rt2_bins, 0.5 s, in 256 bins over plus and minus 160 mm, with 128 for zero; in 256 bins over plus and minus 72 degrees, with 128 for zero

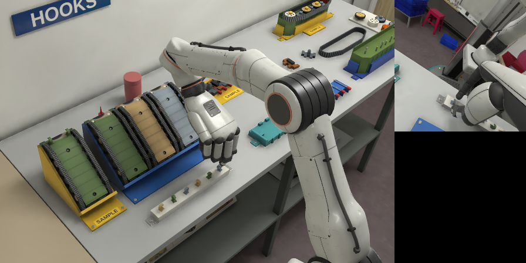R 472 -218 886, -5 1 -100, -96 26 5, 5, tips 22 47 176, 22 85 178, 9 62 106, -14 57 93, -30 55 84. Camera 83 585 1773, 37 -65 -67, -84 -54 6

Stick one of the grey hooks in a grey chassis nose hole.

0 127 129 125 128 128 128 244 128 128 128 128 128 128 128 128 128 128 128 128 128 128 128
